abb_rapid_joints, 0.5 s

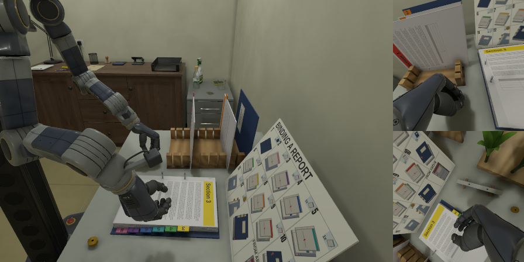R joints 88 13 -37 92 34 -90 66, 387 -428 146, 56 65 -51, 1 -62 -78, 12, tips 16 33 124, 21 61 125, 5 60 125, -12 62 122, -28 63 109. L joints 19 16 -84 81 -10 -55 85, 381 -105 50, -7 -39 -92, -99 -6 10, 0, tips 15 -42 124, 22 -51 126, 4 -49 125, -12 -51 122, -28 -53 109. Torso joints 680. Base. Camera 339 -854 561, 26 84 -48, 96 -29 1
T_ROB_R: MoveAbsJ [88.3,13.2,-36.9,91.5,34.4,-90.5,66.3], vmax, fine, tool0;
T_ROB_R: g_MoveTo 12.4;
T_ROB_R: Set_thumb [15.5,33.4,124.1];
T_ROB_R: Set_index [21.0,61.1,125.3];
T_ROB_R: Set_middle [4.6,60.4,125.1];
T_ROB_R: Set_ring [-12.4,62.3,121.8];
T_ROB_R: Set_little [-27.5,63.3,108.7];
T_ROB_L: MoveAbsJ [18.6,15.9,-84.0,81.4,-10.3,-54.5,85.2], vmax, fine, tool0;
T_ROB_L: g_MoveTo 0.0;
T_ROB_L: Set_thumb [14.7,-41.6,123.6];
T_ROB_L: Set_index [21.5,-51.3,125.5];
T_ROB_L: Set_middle [3.8,-49.3,125.0];
T_ROB_L: Set_ring [-12.3,-50.9,121.8];
T_ROB_L: Set_little [-27.8,-52.7,109.3];
Set_torso [679.9];
Set_base [0.0,0.0,0.0];

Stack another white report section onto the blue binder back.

T_ROB_R: MoveAbsJ [84.8,22.9,-40.4,105.2,41.4,-98.6,65.8], vmax, fine, tool0;
T_ROB_R: g_MoveTo 13.8;
T_ROB_R: Set_thumb [15.5,32.6,124.0];
T_ROB_R: Set_index [20.9,61.2,125.3];
T_ROB_R: Set_middle [3.6,61.6,125.2];
T_ROB_R: Set_ring [-12.3,62.4,121.8];
T_ROB_R: Set_little [-27.6,63.0,108.7];
T_ROB_L: g_MoveTo 0.3;
T_ROB_L: Set_thumb [15.4,-44.4,123.2];
T_ROB_L: Set_index [21.3,-49.1,124.7];
T_ROB_L: Set_middle [3.8,-48.8,124.8];
T_ROB_L: Set_ring [-12.3,-50.8,121.8];
T_ROB_L: Set_little [-27.7,-52.7,109.3];
